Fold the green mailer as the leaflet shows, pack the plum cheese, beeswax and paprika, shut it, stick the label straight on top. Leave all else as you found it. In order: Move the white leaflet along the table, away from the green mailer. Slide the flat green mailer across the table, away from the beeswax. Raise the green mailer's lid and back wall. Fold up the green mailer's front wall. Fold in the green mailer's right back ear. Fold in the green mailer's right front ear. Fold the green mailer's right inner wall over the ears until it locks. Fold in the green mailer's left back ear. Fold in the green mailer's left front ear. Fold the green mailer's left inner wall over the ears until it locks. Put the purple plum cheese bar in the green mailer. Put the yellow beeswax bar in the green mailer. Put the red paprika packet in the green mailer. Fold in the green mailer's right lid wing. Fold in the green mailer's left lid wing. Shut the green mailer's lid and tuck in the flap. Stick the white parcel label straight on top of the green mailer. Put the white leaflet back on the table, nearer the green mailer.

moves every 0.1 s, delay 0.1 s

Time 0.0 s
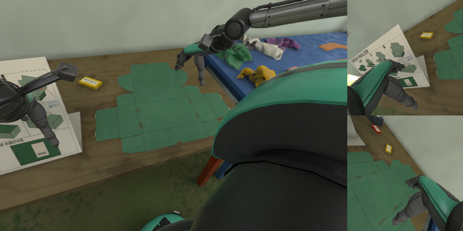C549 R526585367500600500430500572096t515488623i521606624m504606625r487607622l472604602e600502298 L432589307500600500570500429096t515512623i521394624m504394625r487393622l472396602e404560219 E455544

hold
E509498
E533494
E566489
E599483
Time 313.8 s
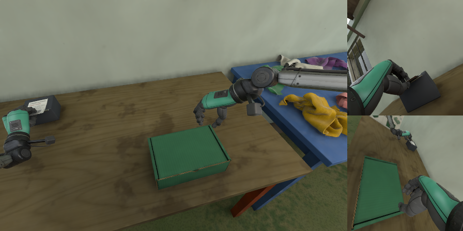C545 R534605339497600501406496534030t515525624i521569625m504570626r488570621l473572609e614532275 L355621369466547582518588456000t515459623i521447625m504446625r487449621l472449609e388567257 E500540

L501484495i499506498r501500500
L502483495
L502481494
L502478493
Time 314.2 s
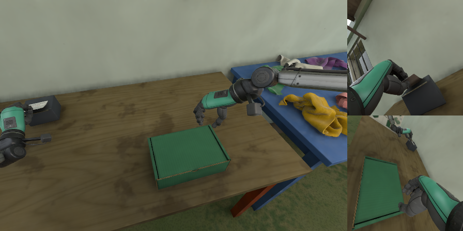C545 R534605339496600501406496534030t515525624i521569625m504570626r488570621l473572609e613532275 L356615367466547581518588456000t515458623i521447625m504446625r488449621l472449609e384563253 E500540

L503474492
L504472491
L504473491
L503483494
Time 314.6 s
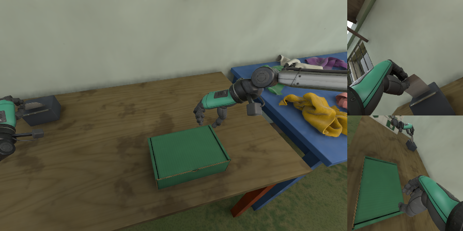C545 R534605339496600501406496534030t515525624i521569625m504570626r488570621l473572609e613532275 L358604364466547581518588456000t515458623i521447625m504446625r488449621l472449609e379555246 E500540

L501493498
hold
hold
L518492496500503501500
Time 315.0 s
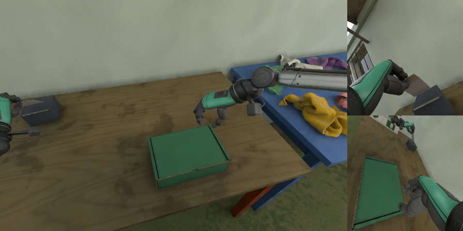C545 R534605339497600501406496534030t515525624i521569625m504570626r488570621l473572609e613532275 L358601363467547582518588456000t515458623i521447625m504446625r488449621l472449609e378552244 E500540

L538484493500505501500
L547481491500506501500
L547483492500506501500
L546487492500507502500
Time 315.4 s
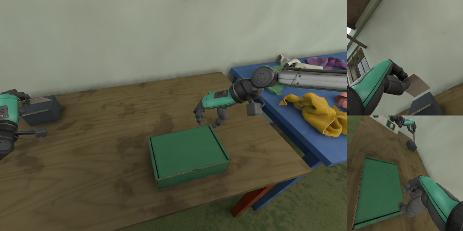C545 R534605339496600501406496534030t515525624i521569625m504570626r488570621l473572609e613532275 L373595360471547584514588455000t515458623i521447625m504446625r488449621l472449609e377549240 E500540

L546491492500507502500t501494498
L546495492500507501500
L547497492500506501500
L547500492500506501500
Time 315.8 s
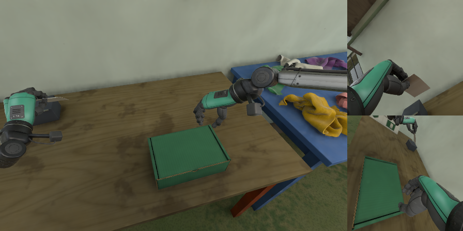C545 R534605339497600501406496534030t515525624i521569625m504570626r488570621l473572609e614532275 L393591356478546586507589454000t515458623i521447625m504447625r488449621l472449609e376547238 E500540

L547503492500507501500
L548505492500507501500e502505510
L547507491500507501500
L548508492500507501500
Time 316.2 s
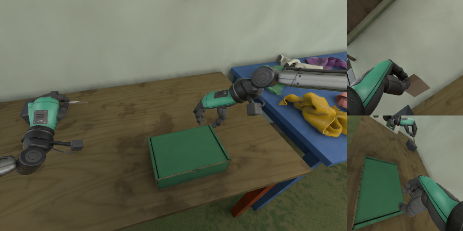C545 R534604339497600501406496534030t515525624i521569625m504570626r488570621l473572609e614532275 L414592353486546588502589454000t515458623i521447625m504447625r488449621l472449609e377549240 E500540

L544512492499506501500
L528507495500504501500
hold
hold
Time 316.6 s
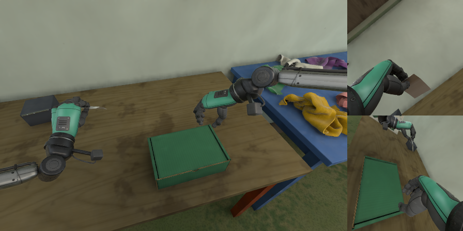C545 R534604339496600501406496534030t515525624i521569625m504570626r488570621l473572609e613532275 L429596350491546588497588453000t515458623i521447625m504447625r488449621l472449609e379554245 E500540

hold
hold
hold
B499496504
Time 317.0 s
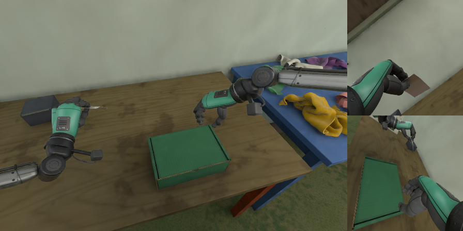C545 R534604339497600501406496534030t515525624i521569625m504570626r488570621l473572609e614532275 L429596350491546588497588453000t515458623i521447625m504447625r488449621l472449609e379554245 E500540

B498489510
B497480518
B496472525
B494465532
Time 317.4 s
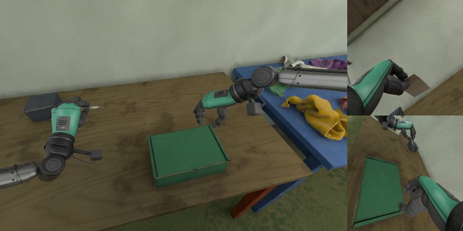C545 R534604339497600501406497534030t515525624i521569625m504570626r488570621l473572609e614532274 L429596350491546588497588453000t515458623i521447625m504447625r488449621l472449609e378553246 E500540

B493459538
B493454543
B493450546
B493447549
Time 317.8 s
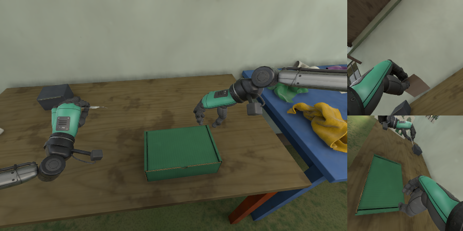C545 R534604339497600501406496534030t515525624i521569625m504570626r488570621l473572609e612532274 L429596350491546588497589454000t515458623i521447625m504447625r488449621l472449609e377554248 E500540

B492444551
B492443553
B492444552
B493446550
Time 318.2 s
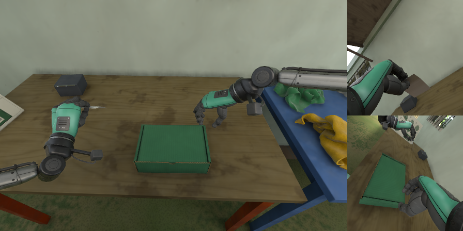C545 R534604339496600501406496534030t515525624i521569625m504570626r488570621l473572609e611532274 L429596350491546588497589454000t515458623i521447625m504447625r488449621l472449609e376554248 E500540

Lt500495499i500506498m500503499 B493449547
B493453544
B493458539
Lt501493498i500506498m500503498l501501500 B494464533
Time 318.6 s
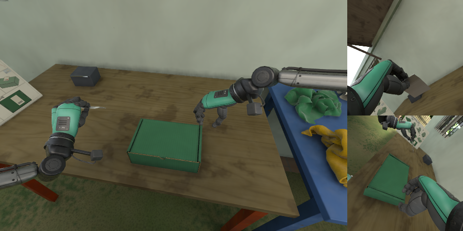C545 R533604339496600501406496534030t515525624i521569625m504570626r488570621l473572609e612532274 L429596350491546588497588454000t515459624i521448625m504447625r488449621l472449609e376553247 E500540

B495471527
B497478520
B498486513
hold
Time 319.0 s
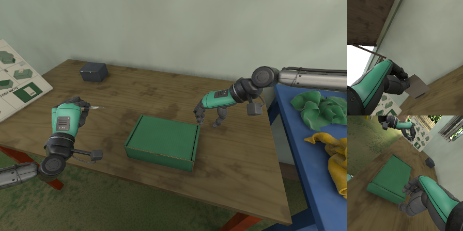C545 R533604339496600501406496534030t515525624i521569625m504570626r488570621l473572609e612532275 L429595350491546588497589454000t515459624i522448625m504447624r488449621l473450609e377554246 E500540

hold
hold
hold
hold
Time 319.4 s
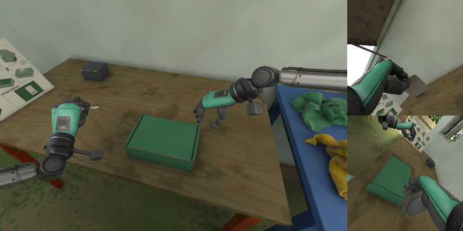C545 R534604339497600501406496534030t515525624i521569625m504570626r488570621l473572609e614532275 L429596350491546588497588454000t515459624i522448625m504447624r488449621l473450609e379553245 E500540

hold
R502507500 L523497497500503501500
R501513500 L544496493500506501500
R501511500 L554495492500507501500
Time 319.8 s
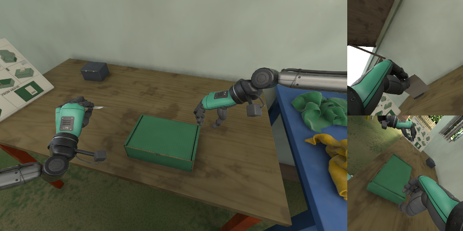C545 R534606339497600501406496534030t515525624i521569625m504570626r488570621l473572609e614532275 L435595349494546589495588454000t515459624i522448625m504447624r488449621l473450609e379554246 E500540

L554495492500507502500
L554495492500507502500
L554496491500507501500e514515522
L554496491500508501500e516515523
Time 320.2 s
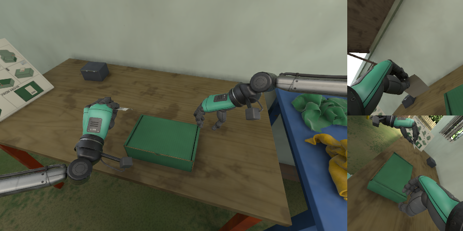C545 R534608339497600501406496534030t515525624i521569625m504570626r488570621l473572609e613534275 L458593346501546589488588455000t515459624i522448625m504447624r488449621l473450609e383561253 E500540

L554497492500508502500e518516523
L552497492500507502500e521517522
L550497491500507501500e522515521
L545498491500507501500e521514519
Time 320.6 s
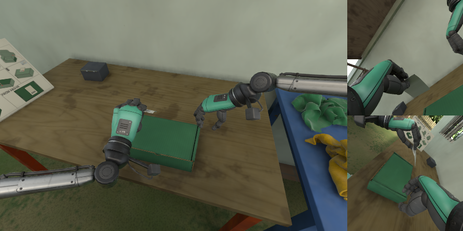C545 R534608339497600501406496534030t515525624i521569625m504570626r488570621l473572609e613534275 L481592342509546588481588456000t515459624i522448625m504447624r488449621l473450609e392568263 E500540

L539499492500506501500e520512516
L531499493499504501500
L523499493500503501500
L515501493500502500500
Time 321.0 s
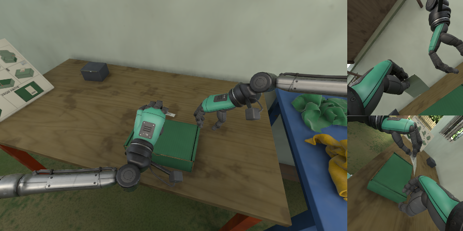C545 R534608339497600501406496534030t515525624i521569625m504570626r488570621l473572609e613534275 L497592339515547587477587457000t515459624i522448625m504447624r488449621l473450609e400574270 E500540

L507504494500502500500
L502515495i499507497m500502499
L499525496
L499527496
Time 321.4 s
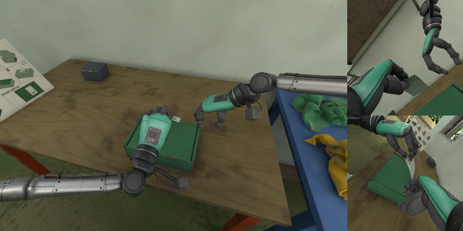C545 R534608339497600501406496534030t515525624i521569625m504570626r488570621l473572609e613534275 L500596336517546587475587458000t515459624i522448625m504447624r488449621l473450609e403576271 E500540

L498523495
L498518493
L498515492e501504499
L498513492e501503499
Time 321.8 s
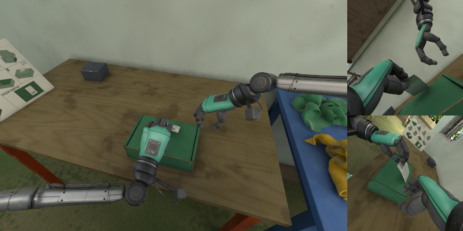C545 R534608339497600501406496534030t515525624i521569625m504570626r488570621l473572609e613534275 L499605334517546587476587458000t515459624i521448625m503447624r488449621l473450609e404580268 E500540

L498512493e501504498
L498511493e501504497
L499512493e502504497
L499511494
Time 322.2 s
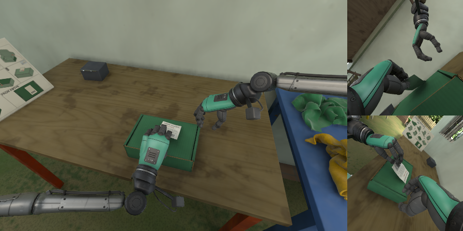C546 R534608339497600501406496534030t515525624i521569625m504570626r488570621l473572609e613533275 L498610331517546587476587458000t515459624i521448625m503447624r488449621l473450609e404581267 E500540

L499509495
L499506497
hold
hold
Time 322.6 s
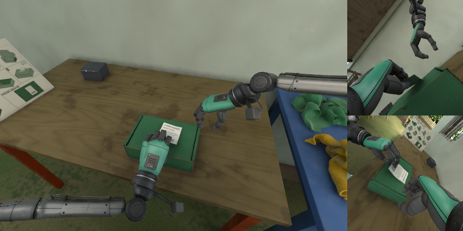C545 R534608339497600501406496534030t515525624i521569625m504570626r488570621l473572609e613534275 L498614329517546587476587458000t515459624i521448625m503447624r488449621l473450609e404582266 E500540

hold
hold
hold
R500499500
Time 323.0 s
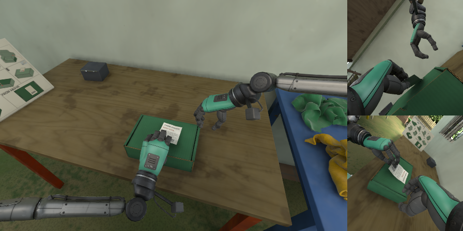C545 R534608339497600501406496534030t515525624i521569625m504570626r488570621l473572609e613534275 L498614329517547587476587458000t515459624i521448625m503447624r488449621l473450609e404582266 E500540

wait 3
L499500500500499498500
L499500501499499496500
L499500501498499495500
L499500501498500495500
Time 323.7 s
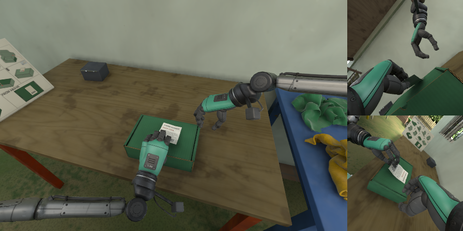C545 R534608339497600501406496534030t515525624i521569625m504570626r488570621l473572609e613533275 L498614329517547587478588457000t515459624i521448625m503447624r488449621l473450609e405583266 E500540

L499500501499500495500
L499501501499499495500
L499501500499499495500
L499500500498499495500
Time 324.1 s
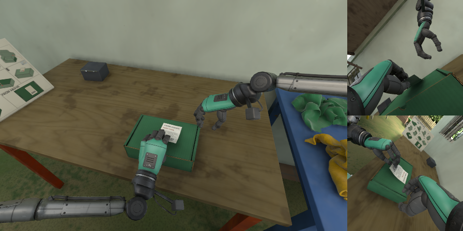C545 R534608339497600501406496534030t515525624i521569625m504570626r488570621l473572609e613533275 L497614330520547586485588455000t515459624i521448625m503447624r488449621l473450609e405583266 E500540

hold
L500499501500500499500
hold
hold
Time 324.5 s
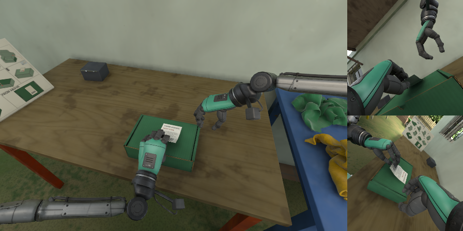C545 R534608339497600501406496534030t515525624i521569625m504570626r488570621l473572609e613533275 L497614330522547585490588454000t515459624i521448625m503447624r488449621l473450609e405584265 E500540

R482503505500501500500
R464507511
R457508513e469499528
R461508512e470498524
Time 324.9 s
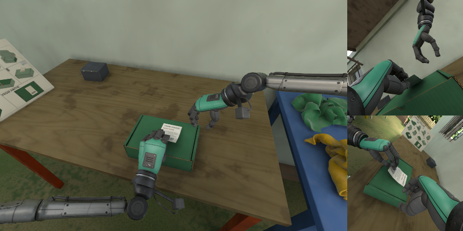C545 R527610341496600501406496535030t515525624i521569625m504570626r488570621l473572609e608534281 L497614330522547585489588454000t515459624i521448625m503447624r488449621l473450609e405584266 E500540

R467508510
R472508508
R476508506 L501500499
R479508506 Lt502492497
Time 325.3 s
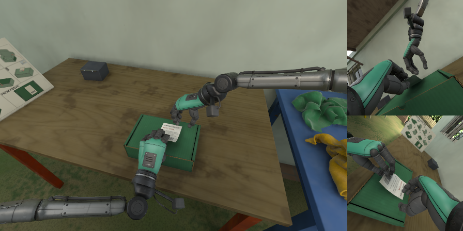C546 R512613346497600501406497535030t515525624i521569625m504570626r488570621l473572609e597534289 L497614330522547585490588454000t515459624i521448625m503447624r488449621l473450609e405584265 E500540

R482509506
R484509504
R489508502
R494508501
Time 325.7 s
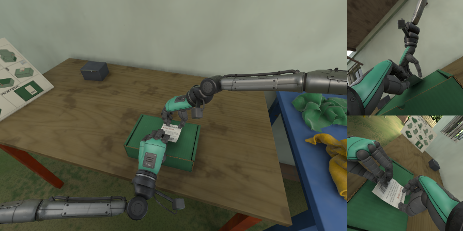C546 R504617348497600501406497535030t515525624i521569625m504570626r488570621l473572609e589537293 L497614330522547585490588454000t516459624i521448625m503447624r488449621l473450609e405584265 E500540

R498507500e495501502
R499505501
R500505501
R500506500
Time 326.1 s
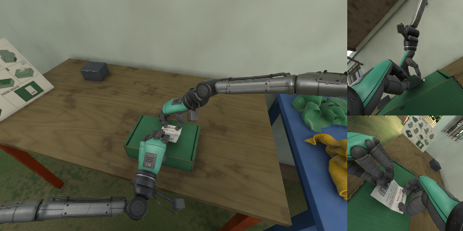C545 R502620349497600501406496535030t515524624i521569625m504570626r488570621l473572609e587538294 L497614330522547585490588454000t516459624i521448625m503447624r488449621l473450609e405584265 E500540

hold
hold
Rt499501501 Lt501496499i499504499m500501500
R501506499 L499499500t501500500i500501500m500501500
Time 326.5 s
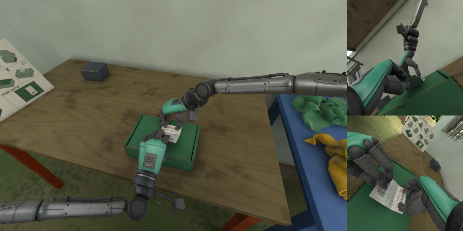C545 R502620349497600501406497535030t516524624i521569625m504570626r488570621l473572609e586538295 L497614330522547585490588454000t516459624i521448625m503447624r488449621l473450609e405584266 E500540

Lt500501500i500499500m500499500r500499500l500499500
L500499501t500501500i500498500m500498500r500498500l500498500
Rt498500500 Lt500502500i500497500m500497500r500497500l500497500
Lt500503500i500496500m500496500r500496500l500496500
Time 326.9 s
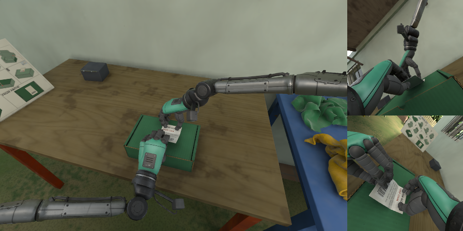C545 R502620349497600501406497535030t516525625i521569625m504570626r488570621l473572609e587538295 L497614330522547585490588454000t516461624i521447625m503446625r488448621l473449609e405584266 E500540

Lt500509500i500491500m500493500r500492500l500492500
Lt499510500m500493500r500491501l500488500
Lt499509500r499492501l500491500
Lt499506500l500493500
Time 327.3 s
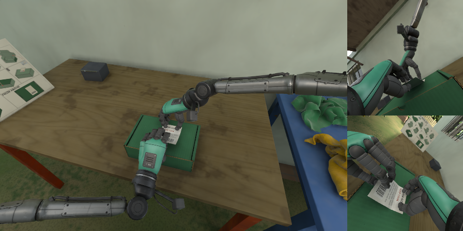C545 R503620349497600501406497535030t515524625i521569625m504570626r488570621l473572609e587538295 L497614330522547585490588454014t515469624i521439625m503439625r488440621l473441609e405584266 E500540

hold
hold
L499499500t499499499
Rt498500500 Lt499498500m501500501
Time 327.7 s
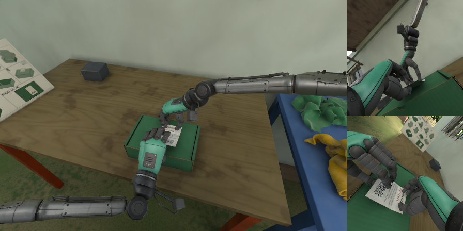C545 R502620349497600501406497535030t515524624i521569625m504570626r488570621l473572609e587538295 L497614330522547585490588454022t515474624i521437625m503437625r487436622l473434609e405584266 E500540

L500499500
L500499500t499497500
hold
Lt500497500
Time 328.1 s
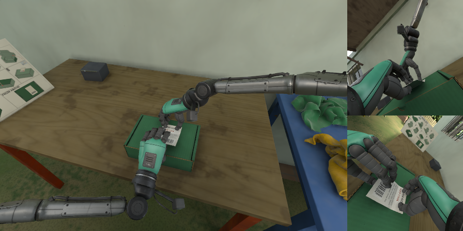C545 R502620349497600501406497535030t515524624i521569625m504570626r488570621l473572609e587538295 L497613330522547585490588454021t515473624i521437625m504437626r487436622l473434609e405584266 E500540

hold
Lt500498500
hold
Rt498500500
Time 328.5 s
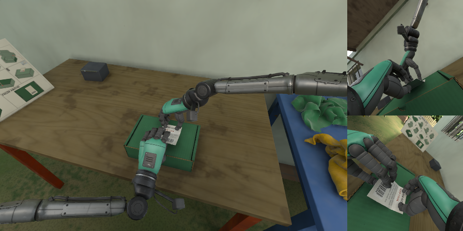C545 R502620349497600501406497535030t515524624i521569625m504570626r488570621l473572609e587538295 L497613330522547585490588454018t515470624i521437625m504437626r487436622l473434609e405584266 E500540

hold
L499500501
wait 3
L499500495t500501500
L499500488
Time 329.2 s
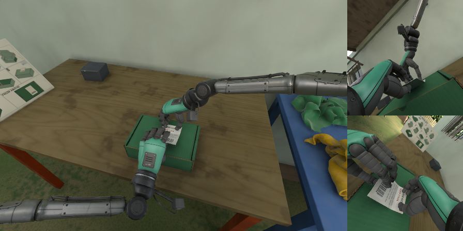C545 R502620349497600501406497535030t515524624i521569625m504570626r488570621l473572609e587538295 L497613330522547585490588454018t515470624i521437625m504437626r487436622l473434609e405584266 E500540

Rt497500500 L498499486t499500500
L496499487t500499500
L495499489
L494499491e494496498
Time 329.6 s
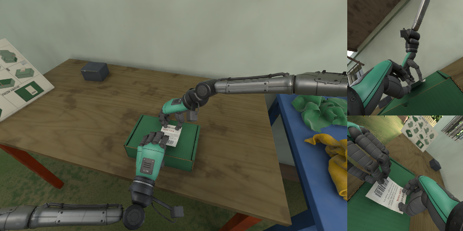C545 R502620349497600501406497535030t515524624i521569625m504570626r488570621l473572609e587538295 L496613325522547585490588454018t515470624i521437625m504437626r487436622l473434609e403584263 E500540

L492498493
L490497495
L487497495
Rt498500501 L486497495
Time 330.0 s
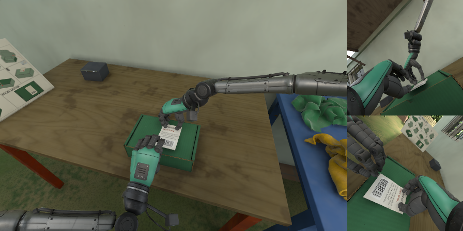C545 R502620349497600501406497535030t515524624i521569625m504570626r488570621l473572609e587538295 L493612321522547585490588454017t515469624i521437625m504437626r487436622l473434609e400582262 E500540

L491498498
L497499500
hold
hold
